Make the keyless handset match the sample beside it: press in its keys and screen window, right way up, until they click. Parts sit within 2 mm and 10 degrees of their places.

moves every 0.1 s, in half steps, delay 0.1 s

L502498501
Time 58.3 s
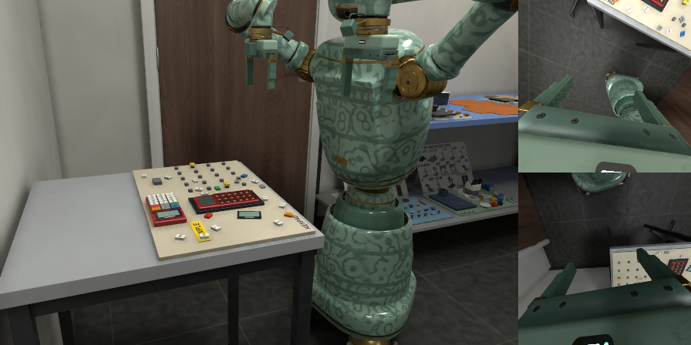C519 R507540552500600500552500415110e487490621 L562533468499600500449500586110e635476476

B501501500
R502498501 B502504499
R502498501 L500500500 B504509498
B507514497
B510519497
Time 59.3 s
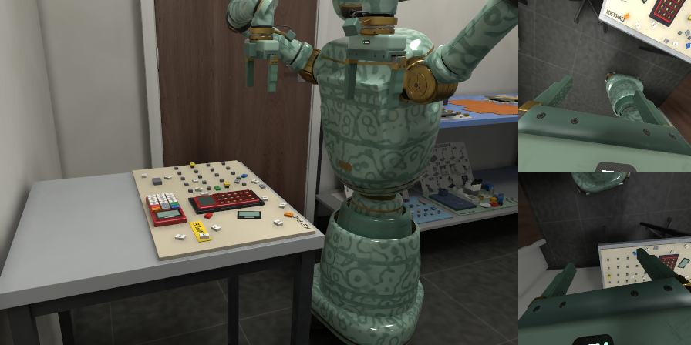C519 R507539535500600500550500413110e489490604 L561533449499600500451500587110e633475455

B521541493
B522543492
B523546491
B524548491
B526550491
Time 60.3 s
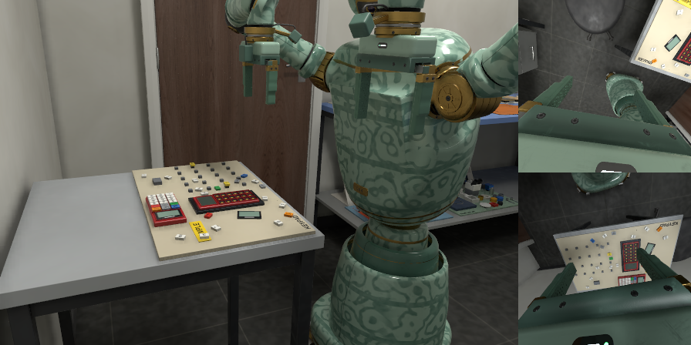C519 R506539486500600500544500410110e492490557 L553533397499600500456500590110e626475398

B525550491
B525548491
B524546491
B522544492
B521542492
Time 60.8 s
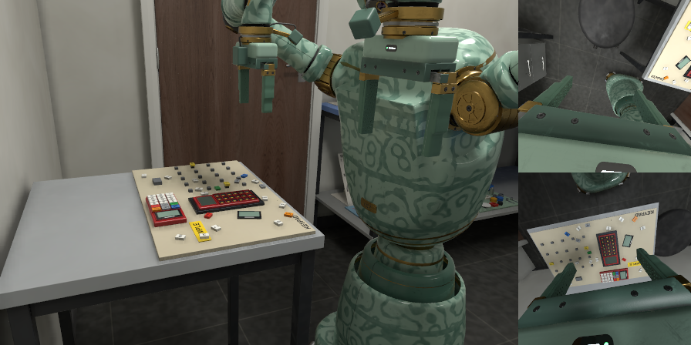C519 R503540462501600500541500409110e492490533 L548533371499600500459500591110e621476370

B520539493
B518535493
B516531494
B514527495
B512523496
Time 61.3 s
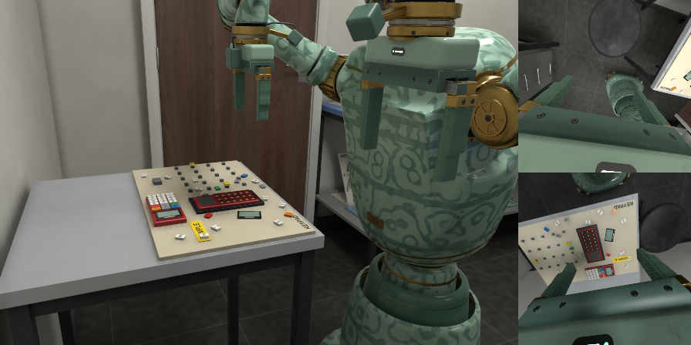C519 R502540444501600500539500408110e492490516 L545533353499600500461500592110e617475350

B509519496
B507515497
B505510498
B503505499
hold
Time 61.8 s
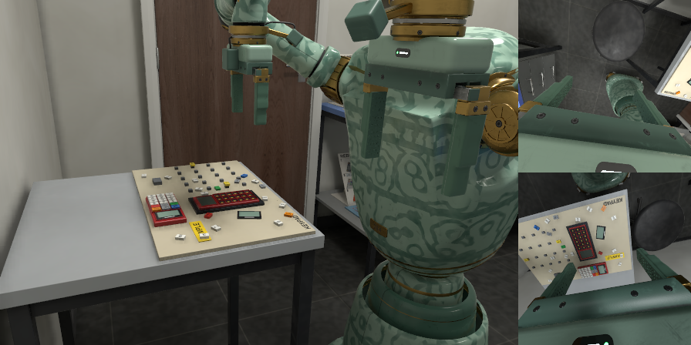C519 R501540438501600501538500408110e492490509 L543533346499600500462500593110e616475343

hold
hold
hold
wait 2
R502496501 L502496501
R504488502e505488502 L504488502e504488502
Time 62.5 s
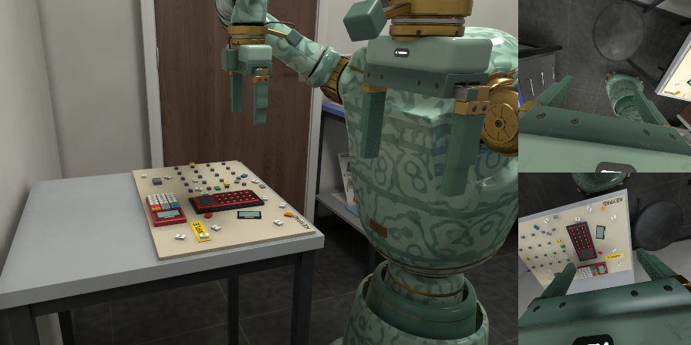C519 R501539438501600500538500408110e492490509 L543533346499600500462500593110e616475343

R504472502499500502500e512470503 L504472502499500502500e506472507
R505454502e518456504 L505454502e506454511
R504444502e523448504 L505444502e504446515
R502446501e521448503 L502446501e501448512
R500452500e519452502 L500452500e499454506
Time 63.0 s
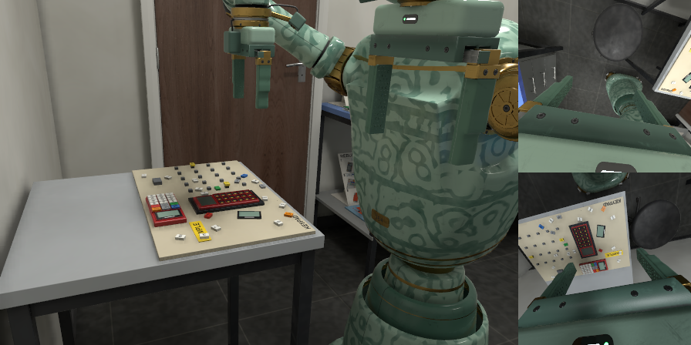C519 R502529438500600500538500408110e497479510 L544523346499600499462500593110e617465345

R500456500e517454501 L500456500e500454504
R500456500e517454501 L500456500e499452508
R500456500e517454501 L500456500e499452508
R500458500e515456500 L498458499e498454505
R498466499e513460501 L498466499e496456505
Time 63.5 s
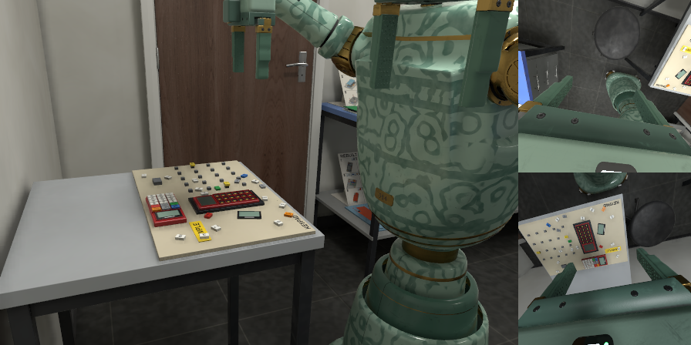C519 R501518438500600500538500408110e501467510 L544511346499600500462500593110e617452347

R497480501e507470499 L498480499501500498500e494466499
R497494501501500498500 L498494499
hold
hold
hold
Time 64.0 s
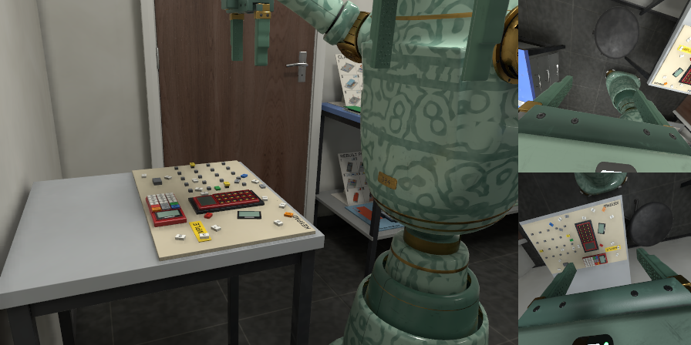C519 R501515438501600501538500408110e502463510 L543508346500600500462500593110e615448347

R504496502 L503496503
R504508502499508502460
R501532503499526502460
R500562504500548500460
R501588507500570500483
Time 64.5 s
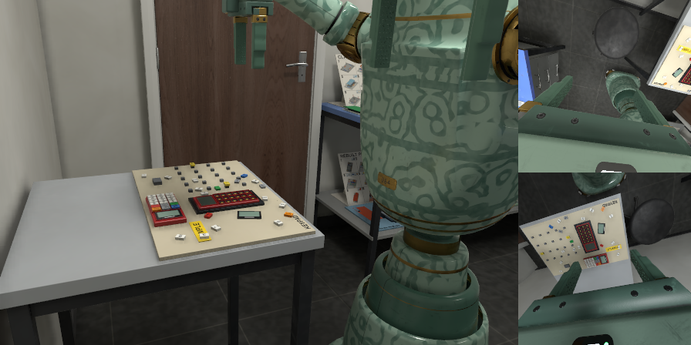C519 R501519438500600500527500404070e500467510 L543508346500600500462500593110e615448347

R501606507500586500500
R503614508497592501500
R503616508497594501500
R503616508500594500500
R503616508500596500500
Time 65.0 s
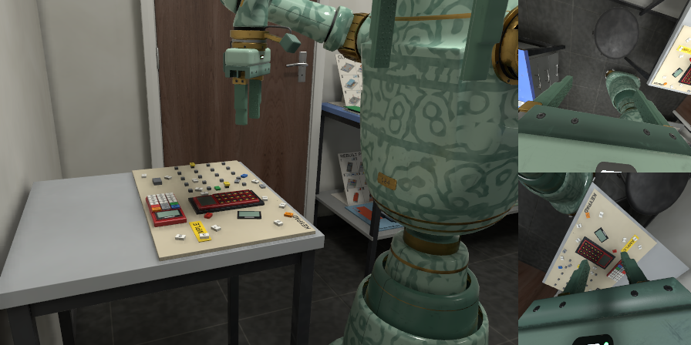C519 R502547440500600500452500412057e493485511 L543508346500600500462500593110e616448347

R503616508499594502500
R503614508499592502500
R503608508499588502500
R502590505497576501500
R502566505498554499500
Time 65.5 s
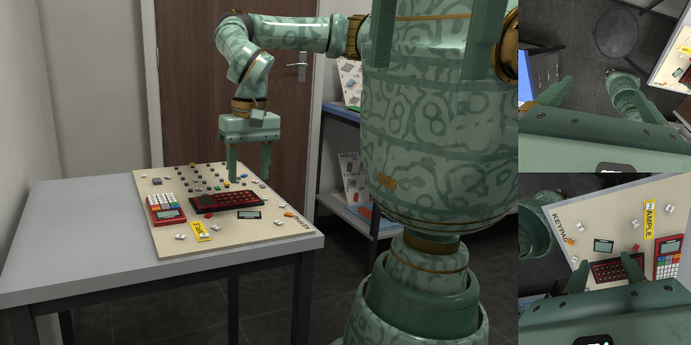C519 R503577442500600501403500475057e491505511 L543508346500600500462500593110e616448347

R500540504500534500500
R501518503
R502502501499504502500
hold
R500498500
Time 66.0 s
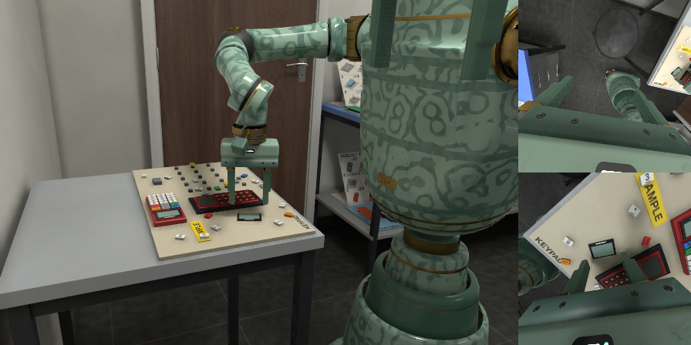C519 R503584442500600500400500496057e491509511 L543508346500600500462500593110e616448347

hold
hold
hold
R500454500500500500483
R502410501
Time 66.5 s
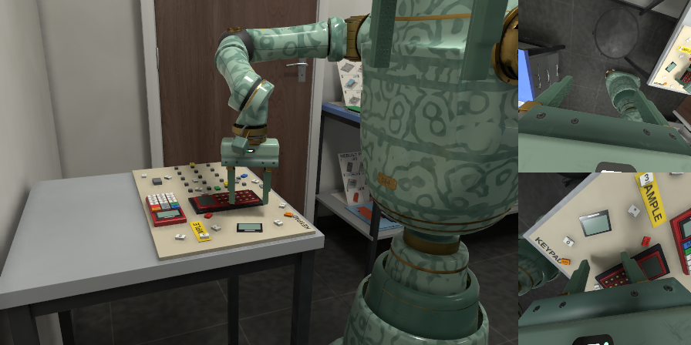C519 R503584442500600500400500496055e491508511 L543508346500600500462500593110e615448347

R502396501
R504416502
R503450499
L500500500
R502498501
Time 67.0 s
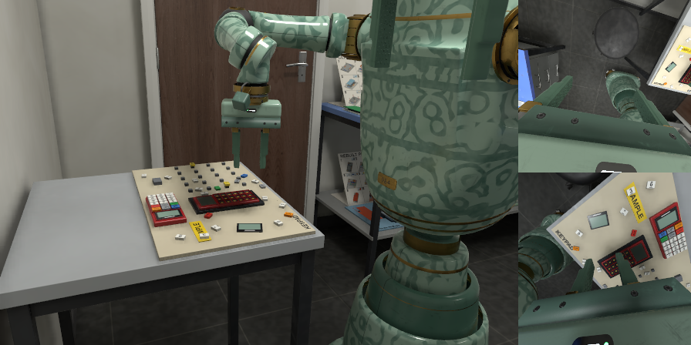C519 R503564442500600500400500496040e491497512 L543508346500600500462500593110e615448347

hold
R501502498500500500517
R501522483
R502548466
R504576447
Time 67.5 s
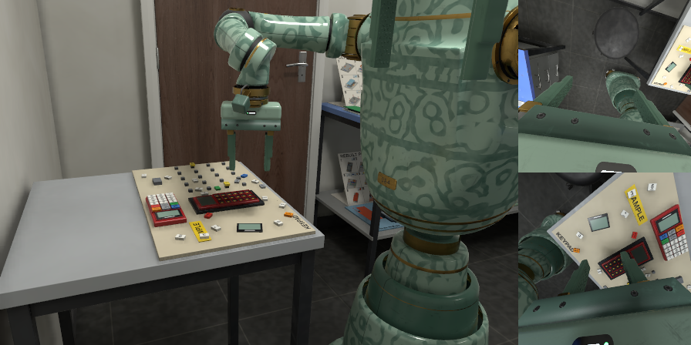C519 R503569439500600500400500496057e491500509 L543508346500600500462500593110e615448347

R504590438
R504578447498500499500
R504556462
R502528481
hold
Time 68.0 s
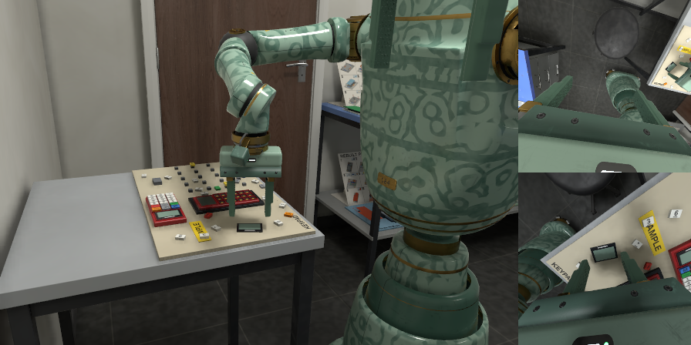C519 R504586428501600500400501496057e494511496 L543508346500600500462500593110e615448347

hold
hold
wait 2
R500512500
R499524502
R499526502
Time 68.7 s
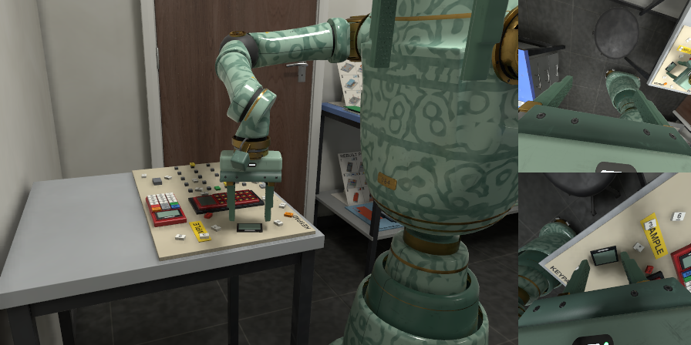C519 R504588427501600500400501496057e494513496 L543508346500600500462500593110e615448347

R500520500
R502512501
R502506501500500500490
hold
hold
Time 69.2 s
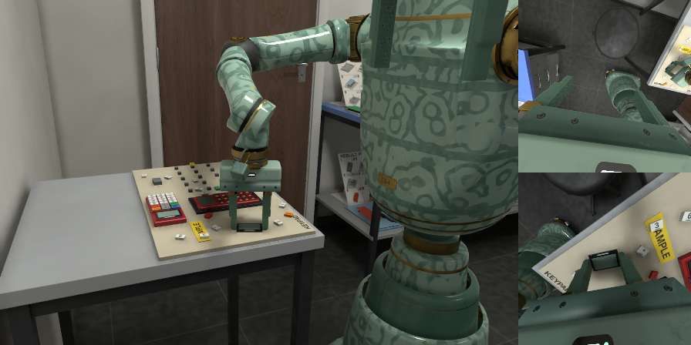C519 R504591427501600500400501496050e494515496 L543508346500600500462500593110e615448347

hold
R502496501
R502480501
R499462502500502500500
R487464514500518500500
R473478530500538500500
R457488546500562500500e489508552
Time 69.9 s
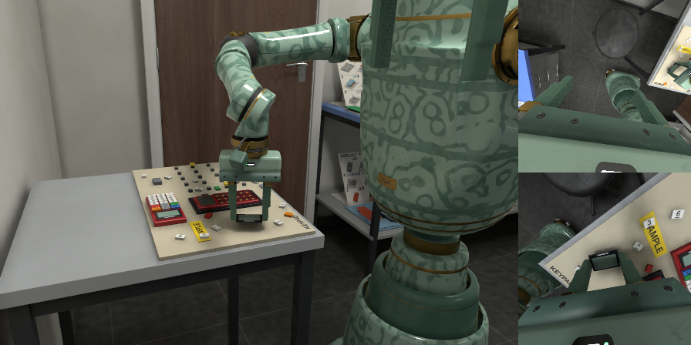C519 R502586429501600500400501504050e493511500 L543508346500600500462500593110e615448347

R445490558500578500500e490512566
R441494568500588500500
R440498569500590500500
R441506568500588500500
R444510560500580500500
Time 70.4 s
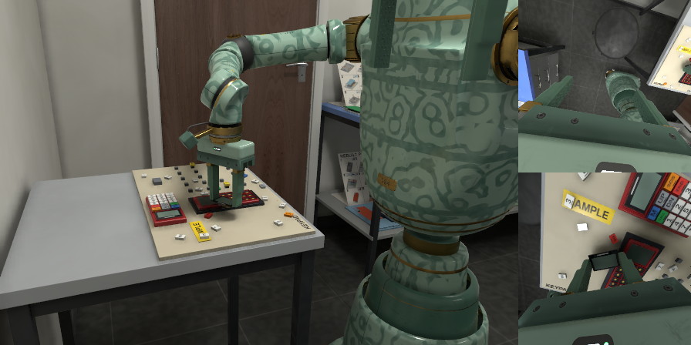C519 R488584445501600499428501570050e492515518 L543508346499600500462500593110e616448347

R457512546502562501500
R473510531502542501500
R486506516500522500500
R496500505500506500500
hold
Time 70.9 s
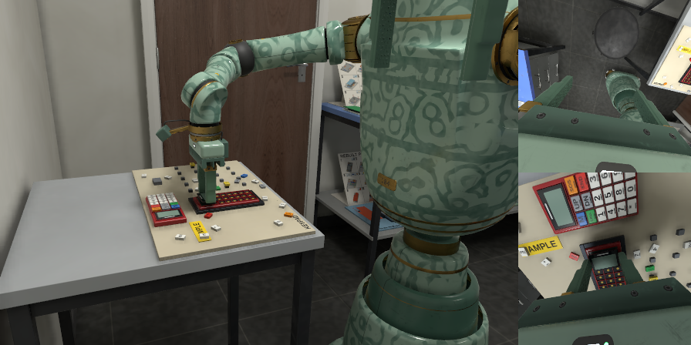C519 R479587454501600500463500593050e492517524 L543508346500600500462500593110e615448347

hold
hold
hold
R502502501
R502504501501500498500
R502506501
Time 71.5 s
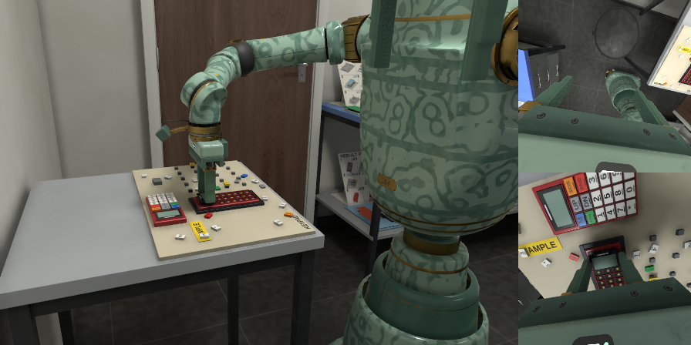C519 R480587454501600500462500593050e492517523 L543508346500600500462500593110e615448347

R502506501
hold
R500502500500500500505
hold
hold
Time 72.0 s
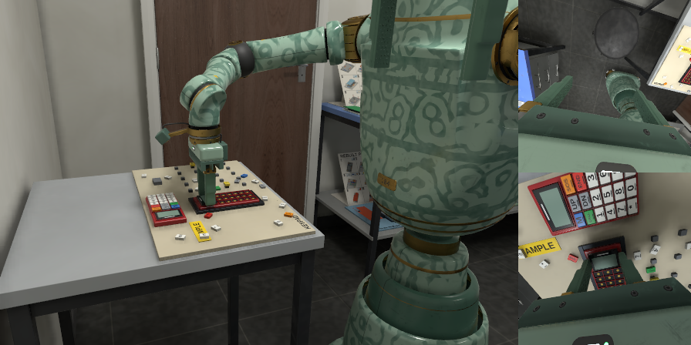C519 R480588454501600501462500593055e493517523 L543508346500600500462500593110e615448347

hold
R502498501
R502490501499500502500
R499484502498500504460
R499488502499500502460
R500496500500500500460
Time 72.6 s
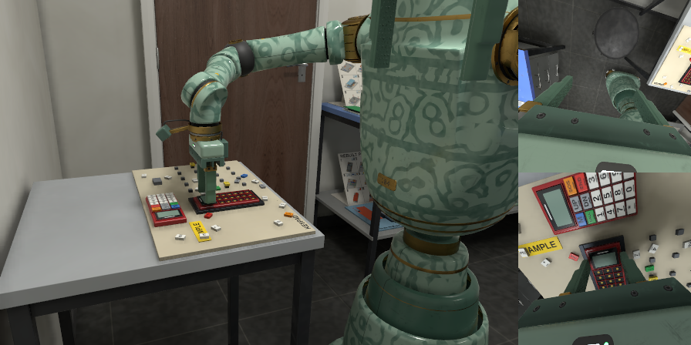C519 R480586454500600500462500593055e492516524 L543508346500600500462500593110e615448347

hold
R500498500499500502460
R502498501499500502485
hold
hold
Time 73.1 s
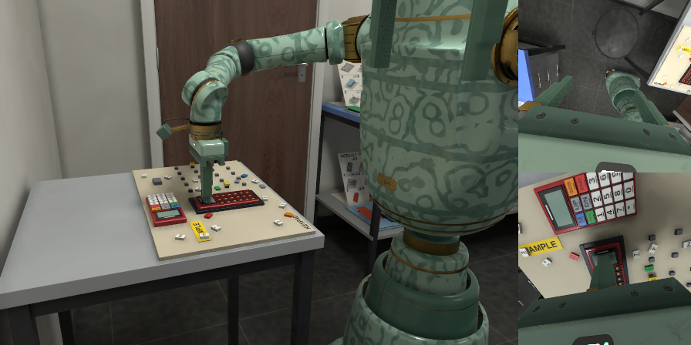C519 R480586454500600500462500593000e492516524 L543508346500600500462500593110e615448347

R500500500
R500508500
R500518500
R502526501
R502526501
R501526503
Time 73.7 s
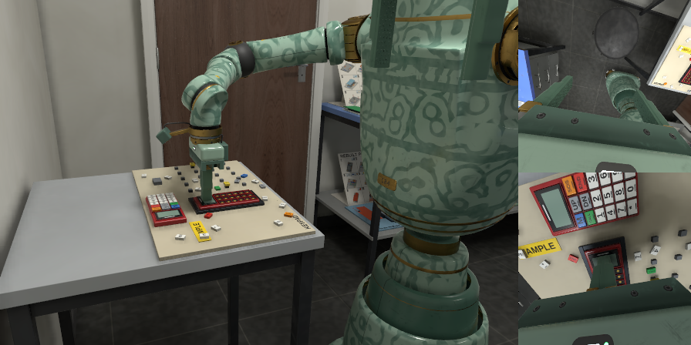C519 R479588454499600499462500593000e493518523 L543508346499600500462500593110e615448347

R501526503501500498500
hold
hold
R501500503
R504478506501500498519
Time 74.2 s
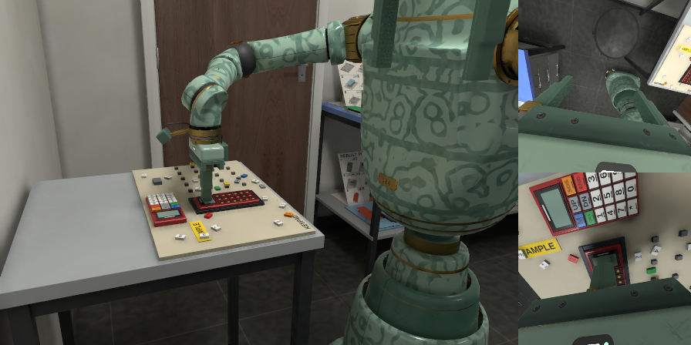C519 R479588454500600500462500593000e493518523 L543508346499600500462500593110e615448347

R510472526500492500500
R522474554499480502500
R534486586500466500500
R541492609501456498500
R544498621501452498500
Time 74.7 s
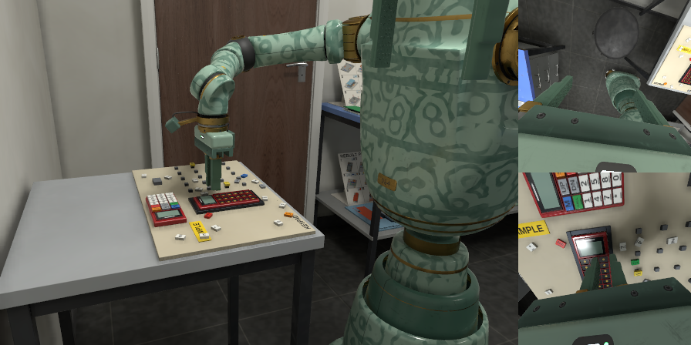C519 R485583467500600500447500585019e496513540 L543508346499600500462500593110e616448347

R547502624501452498500
R546508620501452498500
R542512611503456499500
R533512587503466499500
R522510558501478498500
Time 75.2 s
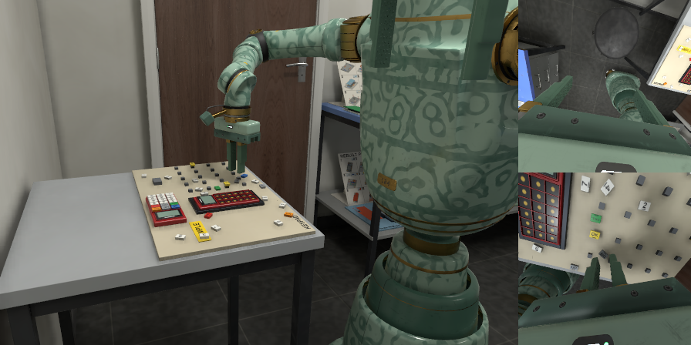C519 R496585496500600500418500557019e510509566 L543508346500600500462500593110e616448347

R511508529500488500500
hold
R502500501
hold
hold
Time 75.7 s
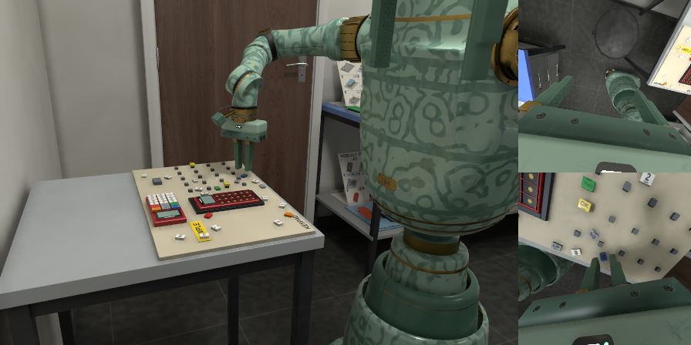C519 R498586502500600500413500550019e513509569 L543508346500600500462500593110e615448347

hold
R503510499
R505520498
R504522500
R502516501
R500508500500500500500
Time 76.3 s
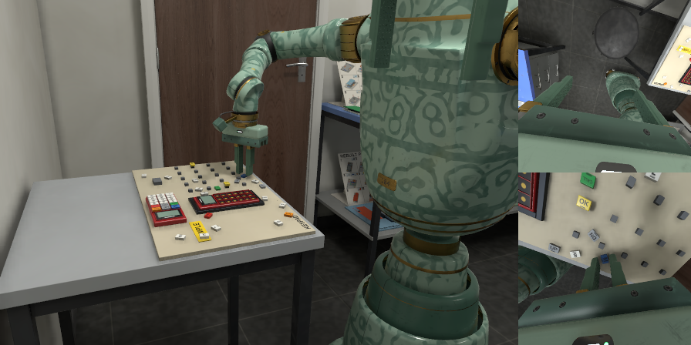C519 R499590502500600500414500550019e512511568 L543508346500600500462500593110e615448347

R500504500500500500491
hold
R500500500
R500498500500500500497
R500496500
R500478500
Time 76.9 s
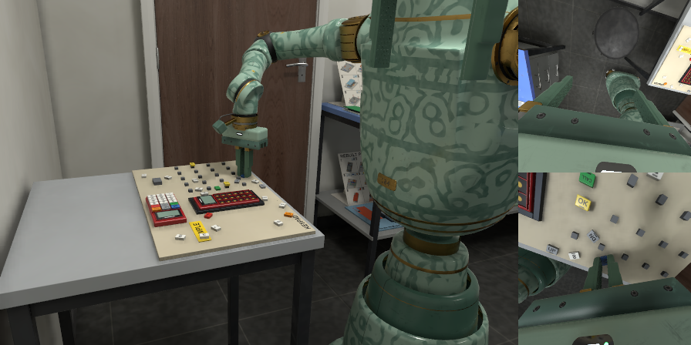C519 R499590502501600500413501550011e512511568 L543508346500600500462500593110e615448347

R500462496500498500500
R496464474500486500500
R492478446500472500500
R483488413500456500500
R478490389500442500500
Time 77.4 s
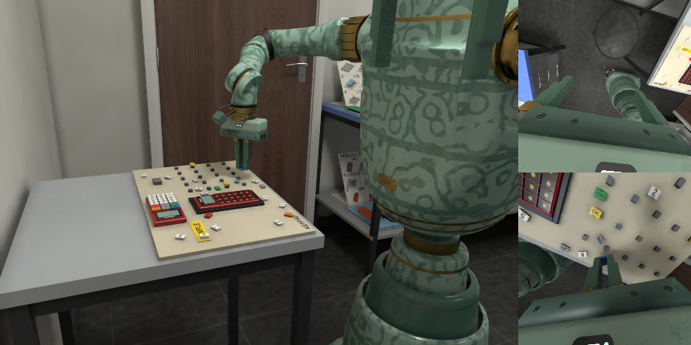C519 R497584494500600500407500538011e506509560 L543508346500600500462500593110e615448347

R476494375500434500500e433490377
R477498373500432500500e444490371
R477504377500434500500
R478508389500440500500
R482510415499454502500
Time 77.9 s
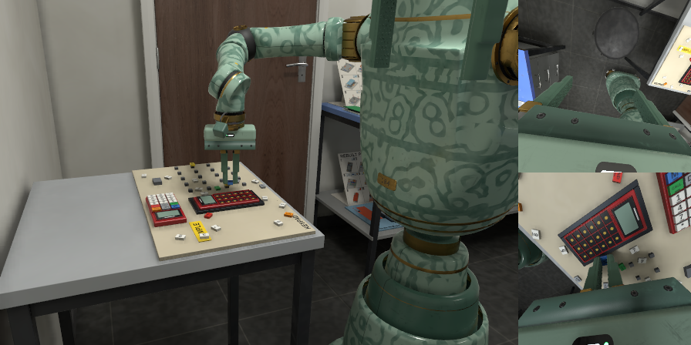C519 R490584463501600501402501481011e492508529 L543508346500600500462500593110e615448347

R489508442497470501500
R495506472497484501500
hold
hold
hold
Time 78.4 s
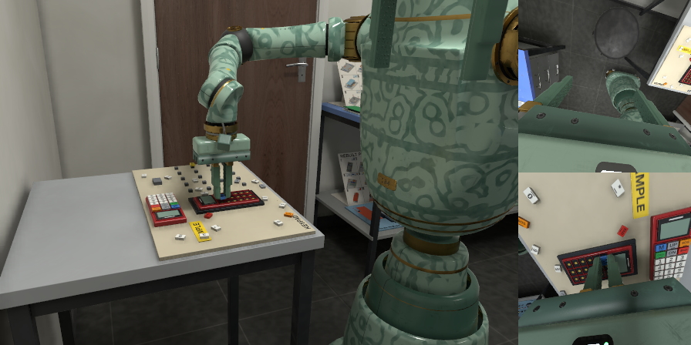C519 R488586452500600500408501462011e491509521 L543508346500600500462500593110e615448347

hold
R502502501
R502506501
R502510501
R500508500
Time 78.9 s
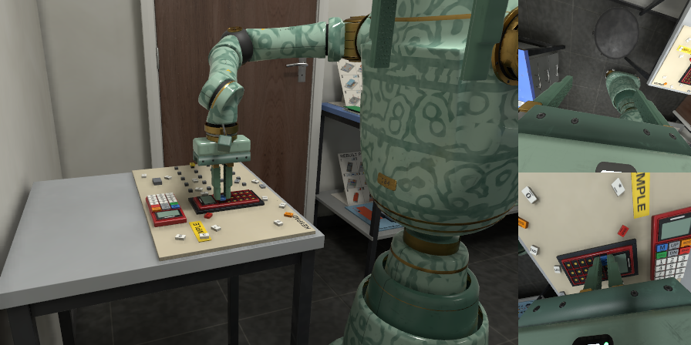C519 R488587452500600500407500462011e491509521 L543508346500600500462500593110e615448347

R500506500
R500502500498500499505
hold
R502500501500500500500
R502500501
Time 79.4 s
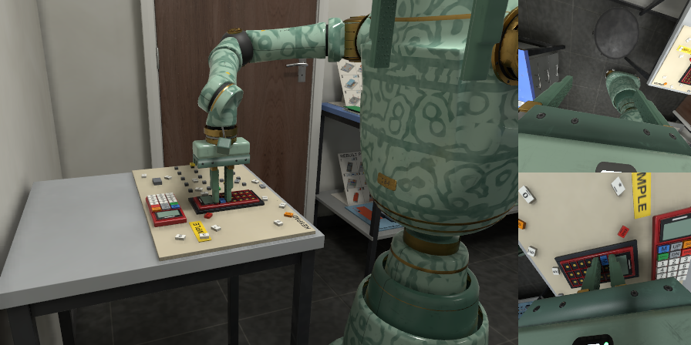C519 R488588452501600500407500462016e491510521 L543508346500600500462500593110e615448347

R502498501
R500490500
R502482501500500500484
R502484501
hold
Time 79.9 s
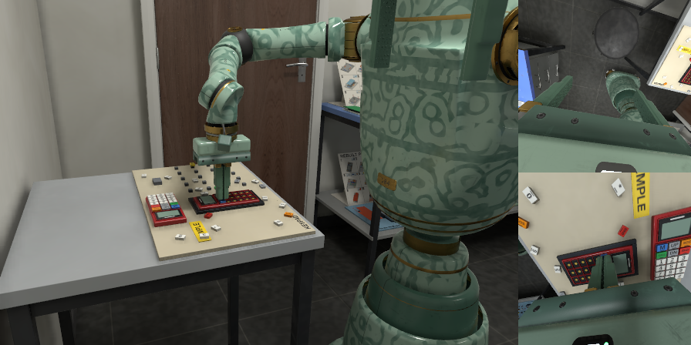C519 R488585452501600500407500462000e491509521 L543508346500600500462500593110e615448347

hold
R500502500
R500510500
R500518500
R500522500
R500522500
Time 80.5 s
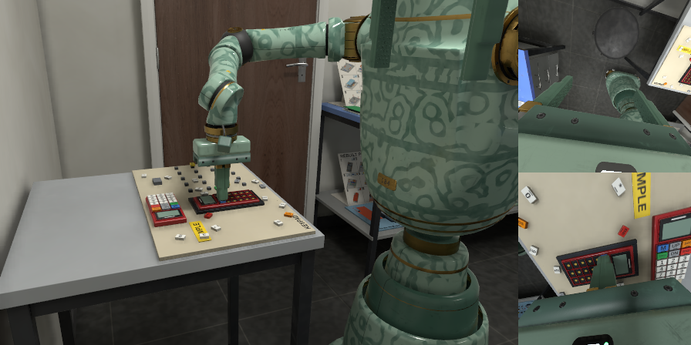C519 R488587452501600500407501462000e491510521 L543508346500600500462500593110e615448347

hold
R500522500
hold
hold
R500502500
R503484503501496498524
